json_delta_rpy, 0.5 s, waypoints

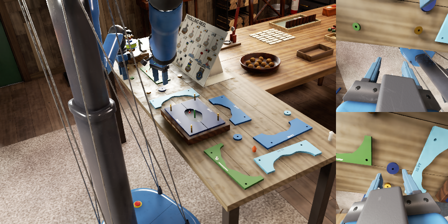R 414 212 56, 0 0 -100, 0 -100 0, 56. L 289 352 103, 0 0 -100, -42 -91 0, 59. Base. Camera -600 -900 830, 57 61 -54, 69 -72 -8

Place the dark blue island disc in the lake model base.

{"right": {"position": {"x": 1.6, "y": -2.9, "z": -40.5}}, "left": {"position": {"x": 0.2, "y": -0.2, "z": 0.0}}, "base": {"forward": 0.0, "left": -0.1, "turn_left": 0.0}}
